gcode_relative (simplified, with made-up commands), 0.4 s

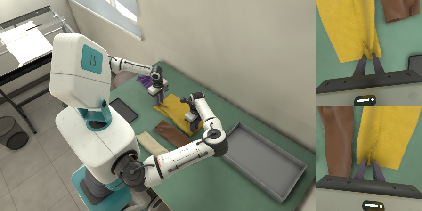R 511 -130 20, 0 0 -100, 100 1 0, 24. L 504 161 20, 0 0 -100, -100 -1 0, 24. Base. Camera -42 -532 1025, 40 52 -76, 74 -67 -7

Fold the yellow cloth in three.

T1 G91 G1 X6.9 Y0.3 Z-1.4
T2 G91 G1 X7.0 Y0.1 Z-1.3
